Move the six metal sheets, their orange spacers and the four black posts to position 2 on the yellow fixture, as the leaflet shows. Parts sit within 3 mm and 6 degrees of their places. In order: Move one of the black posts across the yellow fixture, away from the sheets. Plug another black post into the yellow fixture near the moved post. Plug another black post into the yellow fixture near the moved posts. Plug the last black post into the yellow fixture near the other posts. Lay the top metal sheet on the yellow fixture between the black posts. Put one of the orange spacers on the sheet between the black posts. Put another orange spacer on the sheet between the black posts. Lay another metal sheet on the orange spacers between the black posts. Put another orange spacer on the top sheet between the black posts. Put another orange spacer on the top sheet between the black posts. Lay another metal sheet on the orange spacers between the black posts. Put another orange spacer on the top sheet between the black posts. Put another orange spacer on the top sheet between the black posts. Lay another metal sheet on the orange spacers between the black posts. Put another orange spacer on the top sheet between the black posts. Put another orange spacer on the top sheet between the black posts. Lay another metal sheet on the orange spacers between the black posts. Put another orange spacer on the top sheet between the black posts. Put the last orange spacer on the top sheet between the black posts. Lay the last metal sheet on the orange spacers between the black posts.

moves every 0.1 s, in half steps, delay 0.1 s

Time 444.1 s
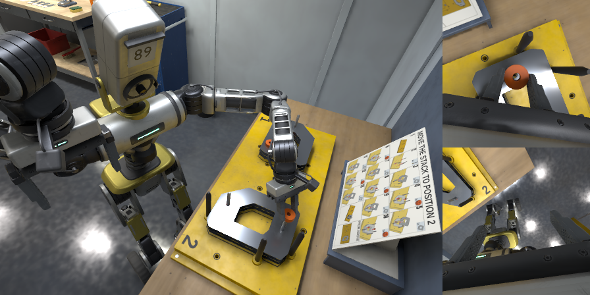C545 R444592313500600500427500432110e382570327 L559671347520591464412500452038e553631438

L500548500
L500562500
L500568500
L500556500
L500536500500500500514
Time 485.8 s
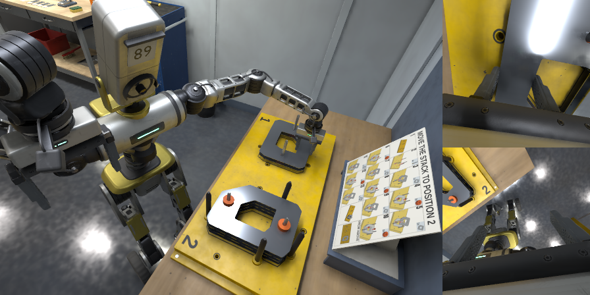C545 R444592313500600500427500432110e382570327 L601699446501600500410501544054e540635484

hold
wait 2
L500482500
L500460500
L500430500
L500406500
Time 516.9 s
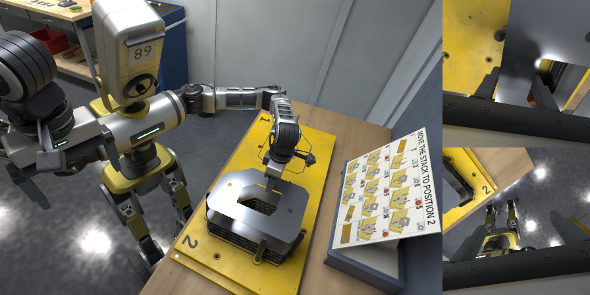C545 R445592313500600500427500432110e382570327 L549666373500600500456500410054e553629443

L501510501
L503524500
L503540500
L500548500
L499546501
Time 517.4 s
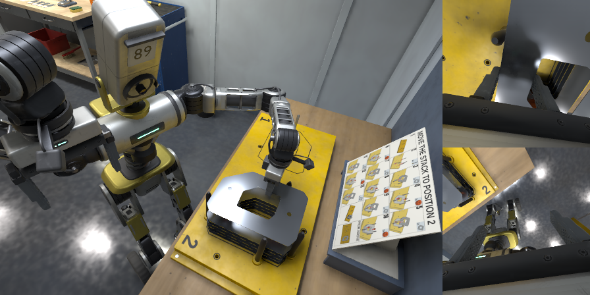C545 R444592313500600500427500432110e382570327 L549672373500600500456500410054e553631444

L500540500
L499530499
L500522500499500499516
hold
hold
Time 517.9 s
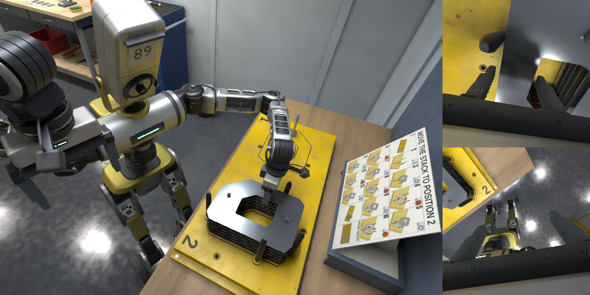C545 R444592313500600500427500432110e382570327 L549681373500600500455500410070e553635445

L500500500
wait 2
L500482500
L500460500
L499430501
L501408507
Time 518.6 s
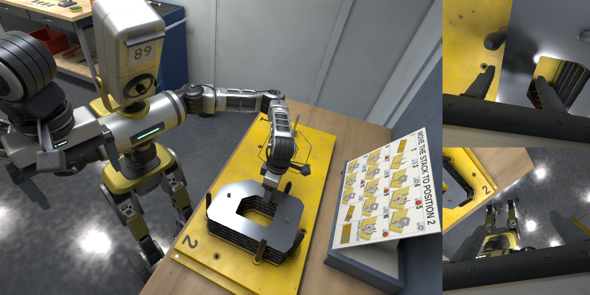C545 R444592313500600500427500432110e382570327 L549677373500600499455500410070e553634445

L504408533e497452520
L508422559e493452549
L511442582
L511460591
L510474572
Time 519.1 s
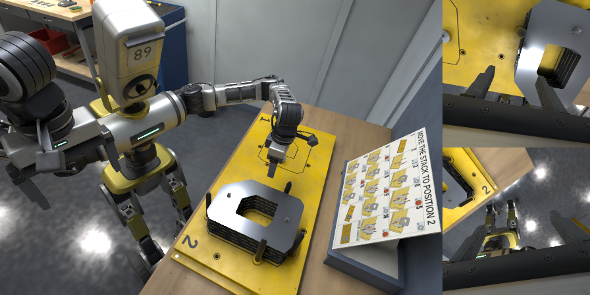C545 R444592313500600500427500432110e382570327 L551655385501600499455500410070e551624454

L506484548
L504494524
hold
hold
hold
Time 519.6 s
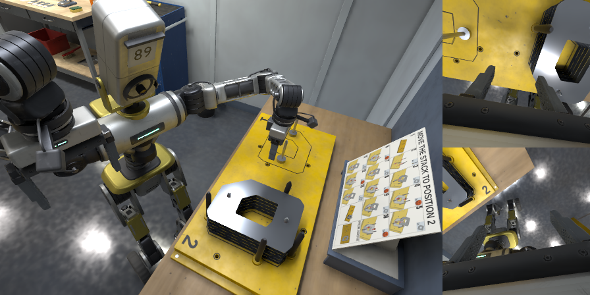C545 R444592313500600500427500432110e382570327 L552651397500600499455499411070e549624464

hold
hold
hold
hold
hold
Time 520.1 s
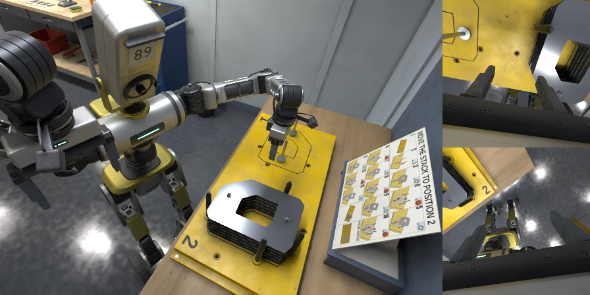C545 R444592313500600500427500432110e382570327 L552652397500600500455500410070e549624464

hold
hold
hold
hold
hold
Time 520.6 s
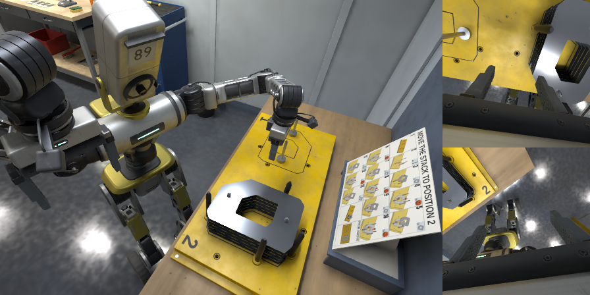C545 R444592313500600500427500432110e382570327 L552652397500600500455500410070e549624464

done
